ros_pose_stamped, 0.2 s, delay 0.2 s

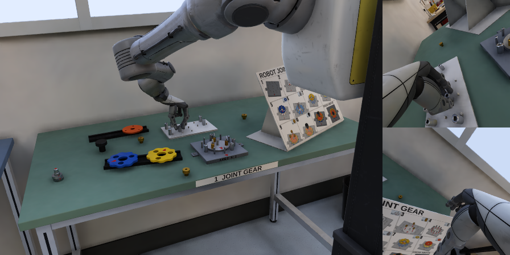R 560 -359 353, 0 0 -100, 100 0 0, 104, tips 9 -10 133, 25 112 135, 7 113 135, -11 113 131. L 717 196 35, 0 0 -100, -26 97 0, 12, tips 16 -36 134, 26 -62 136, 7 -65 135, -11 -44 71. Base. Camera -458 552 514, 88 -30 -37, -35 -94 -5
right_pose: {position: {x: 0.5597, y: -0.3589, z: 0.3534}, orientation: {x: -0.707, y: -0.707, z: 0.001, w: 0.001}}
right_gripper: {position: 0.1037}
right_thumb: {thumb_x: 0.0088, thumb_y: -0.0100, thumb_z: 0.1331}
right_index: {index_x: 0.0249, index_y: 0.1123, index_z: 0.1349}
right_middle: {middle_x: 0.0065, middle_y: 0.1127, middle_z: 0.1353}
right_ring: {ring_x: -0.0114, ring_y: 0.1131, ring_z: 0.1313}
left_pose: {position: {x: 0.7169, y: 0.1964, z: 0.0351}, orientation: {x: -0.131, y: 0.991, z: 0.000, w: 0.000}}
left_gripper: {position: 0.0116}
left_thumb: {thumb_x: 0.0162, thumb_y: -0.0360, thumb_z: 0.1340}
left_index: {index_x: 0.0259, index_y: -0.0621, index_z: 0.1358}
left_middle: {middle_x: 0.0069, middle_y: -0.0654, middle_z: 0.1351}
left_ring: {ring_x: -0.0108, ring_y: -0.0436, ring_z: 0.0708}
base: {forward: 0.0000, left: 0.0000, turn_left: 0.000}

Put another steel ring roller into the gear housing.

right_pose: {position: {x: 0.5597, y: -0.3590, z: 0.3533}, orientation: {x: -0.707, y: -0.707, z: 0.000, w: 0.001}}
right_thumb: {thumb_x: 0.0088, thumb_y: -0.0099, thumb_z: 0.1331}
right_index: {index_x: 0.0249, index_y: 0.1122, index_z: 0.1349}
right_ring: {ring_x: -0.0114, ring_y: 0.1131, ring_z: 0.1314}
left_pose: {position: {x: 0.7162, y: 0.1964, z: 0.0320}, orientation: {x: -0.129, y: 0.992, z: 0.000, w: 0.002}}
left_gripper: {position: 0.0000}
left_thumb: {thumb_x: 0.0163, thumb_y: -0.0381, thumb_z: 0.1341}
left_index: {index_x: 0.0250, index_y: -0.0586, index_z: 0.1352}
left_middle: {middle_x: 0.0059, middle_y: -0.0628, middle_z: 0.1352}
left_ring: {ring_x: -0.0113, ring_y: -0.0434, ring_z: 0.0703}
base: {forward: -0.0001, left: -0.0001, turn_left: 0.000}
